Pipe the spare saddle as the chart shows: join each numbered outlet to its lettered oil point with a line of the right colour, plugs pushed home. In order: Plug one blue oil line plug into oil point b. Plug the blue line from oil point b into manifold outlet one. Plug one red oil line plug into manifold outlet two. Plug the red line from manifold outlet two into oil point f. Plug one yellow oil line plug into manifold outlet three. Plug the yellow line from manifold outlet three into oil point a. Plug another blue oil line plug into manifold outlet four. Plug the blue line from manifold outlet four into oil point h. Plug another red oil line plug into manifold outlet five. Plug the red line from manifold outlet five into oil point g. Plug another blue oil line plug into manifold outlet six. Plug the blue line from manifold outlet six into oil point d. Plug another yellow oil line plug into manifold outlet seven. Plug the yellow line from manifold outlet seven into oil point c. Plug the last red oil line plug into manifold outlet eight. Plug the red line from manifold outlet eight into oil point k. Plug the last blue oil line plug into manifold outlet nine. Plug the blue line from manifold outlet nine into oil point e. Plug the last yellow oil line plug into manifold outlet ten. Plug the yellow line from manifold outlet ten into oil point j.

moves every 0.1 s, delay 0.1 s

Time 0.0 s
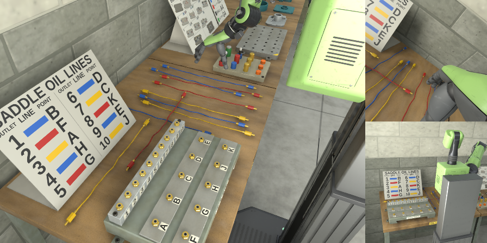C541 R532640494500600500408500540096t515488623i521606624m504606625r487607622e573527514

hold
Rm500498500
Ri498500500m500481499r500489501
Ri496500500m500456485r500458494
Ri495500500m502444462r502436467
Rm502458456r503448447
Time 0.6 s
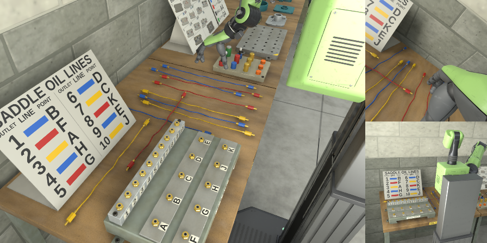C541 R532640494500600500408500540086t515488623i518605624m504574618r487579621e573527514

Ri498500500m502481468r502476456
Rr501496478
Rm500498493r500499493
Rm500500495r500500495
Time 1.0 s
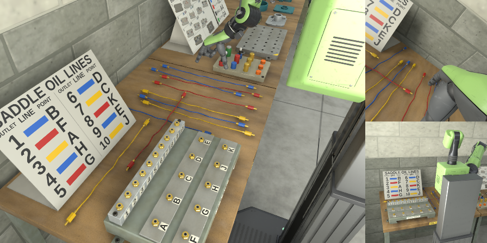C541 R532640494500600500408500540071t515488623i516605624m506544579r490540571e573527514

B500500502
B500500507
B500500514
B500500521
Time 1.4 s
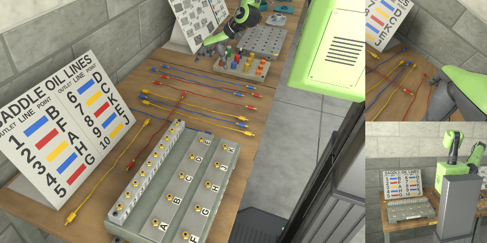C541 R531640493500600500408500539072t515488623i516605624m506544574r490540566e572527514

R499500499 B500500528
B500500535
B500500542
B500500548
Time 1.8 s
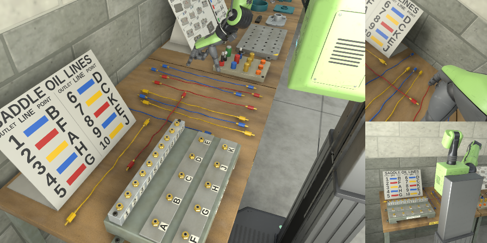C541 R522640487500600500405500531072t515488623i516605624m506544574r490540566e562527511

B500500553
R499500499 B500500558
B500500563
B500500568
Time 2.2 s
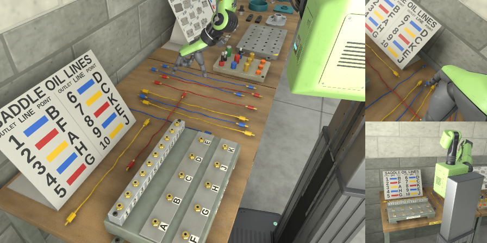C541 R509640473500600500401500515072t515488623i516605624m506544574r490540566e545527504

B500500573
B500500576
B500500578
B500500581
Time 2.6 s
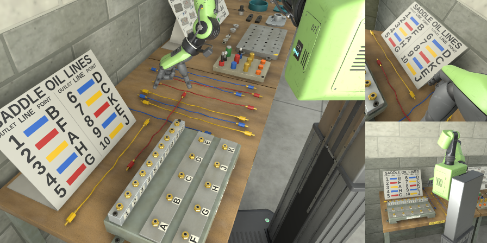C541 R494640451500600500400500493072t515488623i516605624m506544574r490540566e523527489

R500499499 B500500584
B500500585
B500500586
B500500586
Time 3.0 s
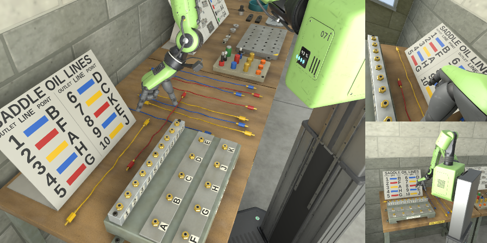C541 R483640422500600500405500468072t515488623i516605624m506544574r490540566e502527467

B500500586
B500500585
B500500584
B500500581
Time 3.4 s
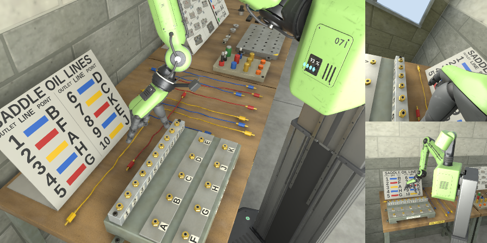C541 R480640392500600500416500445072t515488623i516605624m506544574r490540566e487527440

B500500578
B500500575
B500500571
B500500568
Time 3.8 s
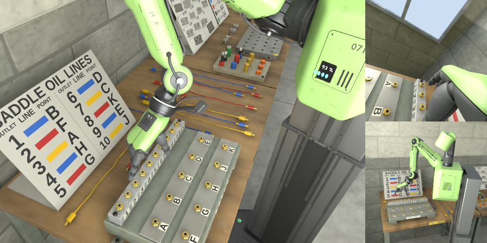C541 R484640364500600500431500428072t515488623i516605624m506544574r490540566e480527412

B500500563
R500500501 B500500557
B500500552
B500500546
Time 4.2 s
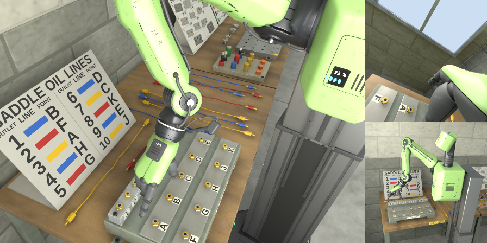C541 R492640344500600500445500416072t515488623i516605624m506544574r490540566e478527389

B500500540
B500500533
B500500527
B500500520
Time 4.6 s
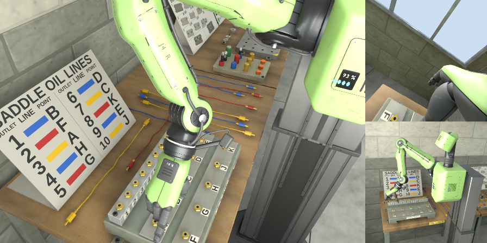C541 R498640332500600500455500411072t515488623i516605624m506544574r490540566e480527374

B500500513
R499500501
B498500496
B495500485
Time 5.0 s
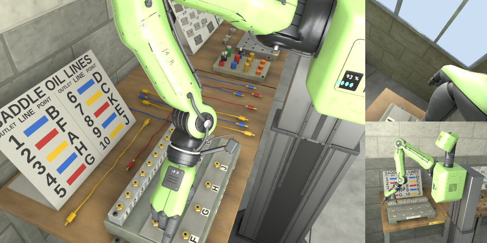C541 R500640329500600500458500409072t515488623i516605624m506544574r490540566e481527369

B491500472
B486501459
R500499503 B482501448
B479501440
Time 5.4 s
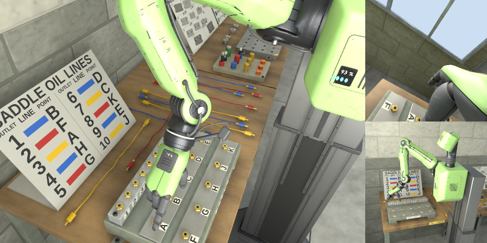C541 R496640342500600500450500414072t515488623i516605624m506544574r490540566e481527382

B477501433
B475502427
R501500500 B474502423
B473502422
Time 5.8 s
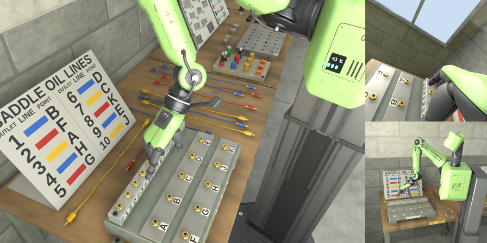C541 R493640374500600500433500426072t515488623i516605624m506544574r490540566e485528415

B473502424
B474502426
B476502431
B479502438
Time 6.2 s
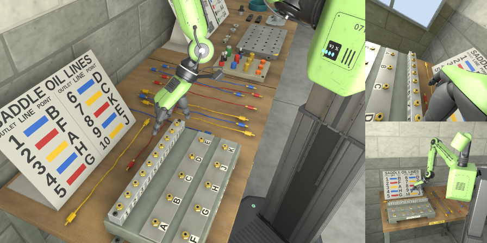C541 R497640409500600500418500443072t515488623i516605624m506544574r490540566e499528451

B482501447
B485501458
R499500498 B489501468
B493501480
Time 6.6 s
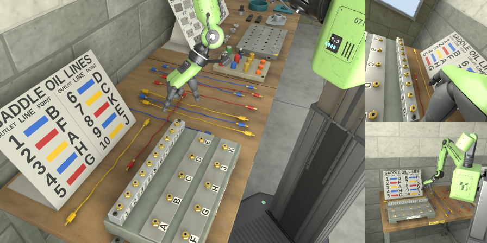C541 R504640431500600500410500456072t515488623i516605624m506544574r490540566e513528474

R499500498 B497501492
hold
hold
R500500499
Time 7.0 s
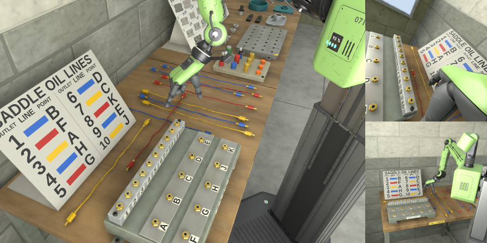C541 R505640433500600500409500458072t515488623i516605624m506544574r490540566e517527478

R501500500
hold
hold
hold
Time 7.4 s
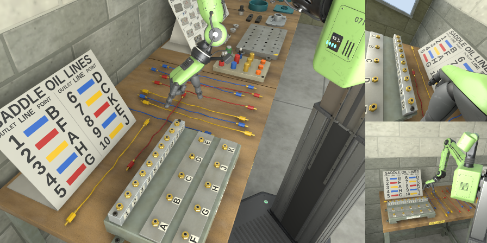C541 R505640433500600500409500458072t515488623i516605624m506544574r490540566e517527477

R493507510502499501500t500505501i500496501
R487514522503498502500t500512501i499489501
R482519533504496502500t500512501i500488501
R478522540506495503500t500512499i500486495
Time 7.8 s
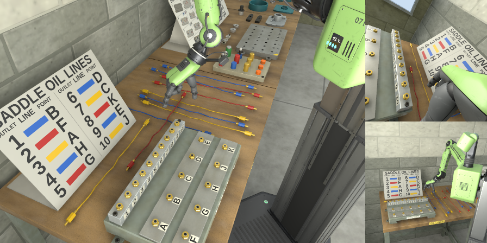C541 R501644439499600503410500456060t515496624i515597625m506544574r490540566e518531484

R477523545507496503500t500511493i500487488
R477523547507496504500t500513485i501487483
R478521550507495504500t501511484i501490487
R479520552507495504500t501510488i501490493
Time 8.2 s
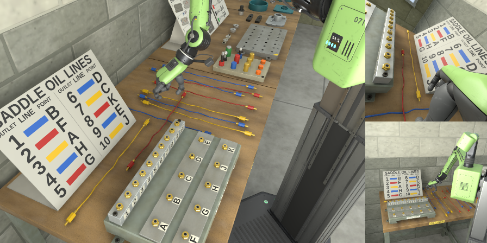C541 R491654459493599513414500450034t516512615i516579611m506544574r490540566e527544504

R481519554507495505500t501512495i501490499
R483517554508494506500i501495500
R484515554508494506500t500503499i500496500
R486514555508495506500i500498500
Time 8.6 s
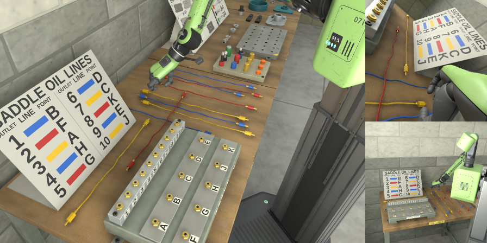C541 R483662483485596522418500443017t517524607i517570608m506544574r490540566e540556519

R487513557508495507500t500499500
R488512558509495507500t500502500
R490511558509495508500t500501500i500498499
R491510557510496508500t501504499i501494498m500500498r500500498
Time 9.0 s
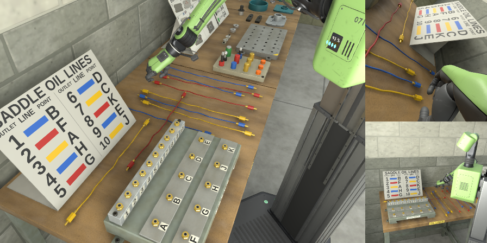C541 R476667508473591532423499436016t517524606i517568608m506544574r490540566e553568526

R493509557512496508500t500501500i500499500m501500500r500500499
R494508557513496509500t501504499i501497499m500500499r500500498
R496508553512497508500t500500501i499503501m500500501r500500501
R498506547512498507500
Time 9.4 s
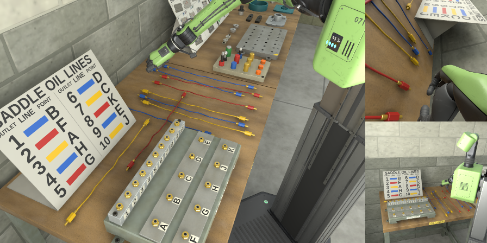C541 R473670533461581544427501432012t517527606i518565607m506544573r490540565e562580528

R498504538511499506500i499503501m500500501
R499503528508500504500
R500502515505500502500
R500501505502500501500
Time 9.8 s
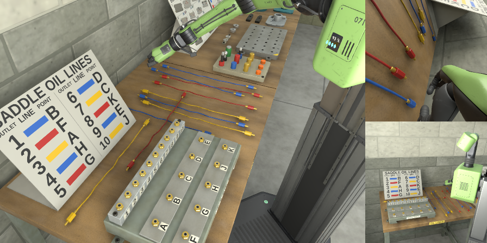C541 R472672548455572553428505431014t517526607i517568608m506543574r490540566e566589526

hold
hold
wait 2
R499499499
hold
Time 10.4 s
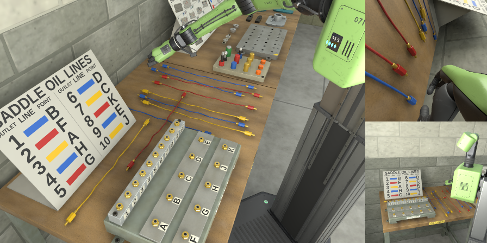C541 R472672549454571554428505431014t517526607i517568608m506543574r490540566e566590526

hold
R500499500
hold
hold
B500500505
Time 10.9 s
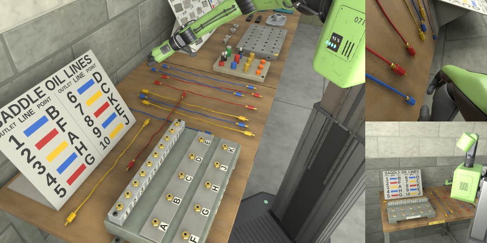C541 R472672549454571554428505431014t517526607i517568608m506543574r490540566e566590526

B500500519
R499500499 B500500534
B499500540
R499500498 B499500532
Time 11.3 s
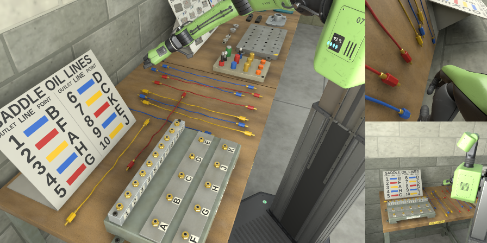C541 R466672541451571551431505428014t517526607i517568608m506543574r490540566e560590523

hold
R502499502
hold
R500500501
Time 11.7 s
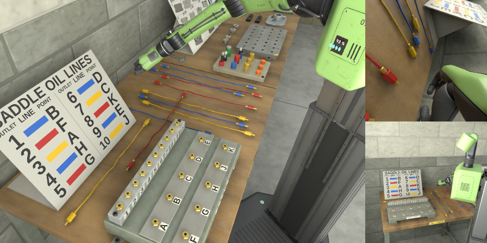C541 R459672531449571548435505424014t517526607i517568608m506544574r490540566e555590519

hold
hold
hold
hold
